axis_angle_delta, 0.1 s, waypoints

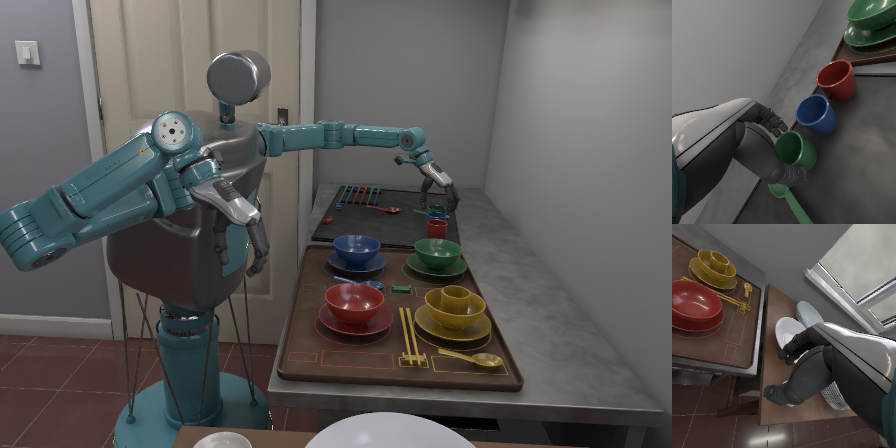R 331 -466 202, 0 0 -100, 94 -34 0, 48, tips 15 15 124, 21 78 126, 4 78 125. L 663 345 71, 0 0 -100, -93 38 0, 64, tips 15 -7 124, 21 -87 126, 5 -86 125. Base. Camera 609 -1213 553, -15 93 -34, 98 17 3

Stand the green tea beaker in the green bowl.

right position: 0.1 0.0 0.0; gripper: 4.8; thumb: 0.0 0.0 0.0; middle: 0.0 0.0 0.0
left position: 0.0 0.0 -1.0; rotation: 0.19 -0.05 -0.98 0.5; gripper: 5.1; thumb: 0.0 -1.0 0.0; index: 0.0 0.8 0.0; middle: 0.0 0.8 0.0
base: 0.0 0.1 0.0
